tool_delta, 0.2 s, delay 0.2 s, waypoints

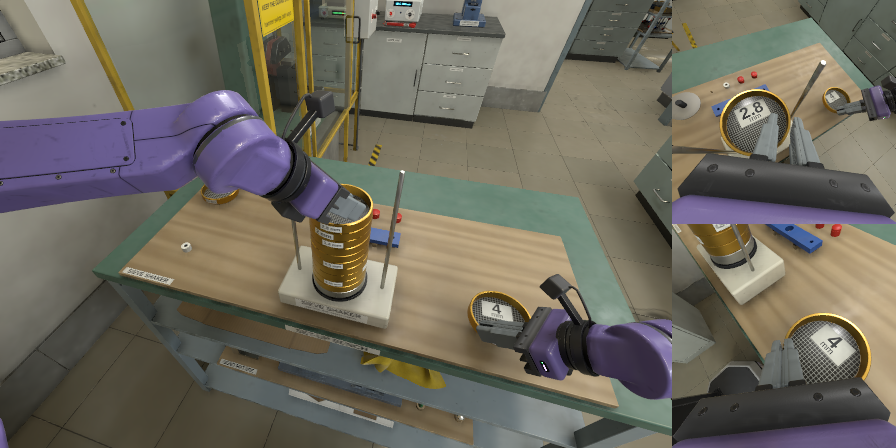R 263 501 253, -49 70 51, 72 0 70, 4. L 18 291 345, 57 71 41, 58 0 -81, 20. Base. Camera 1434, 0 69 72, 100 0 0

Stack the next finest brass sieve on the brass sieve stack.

R608471452500500500496 L431420459507500493500 B500500500
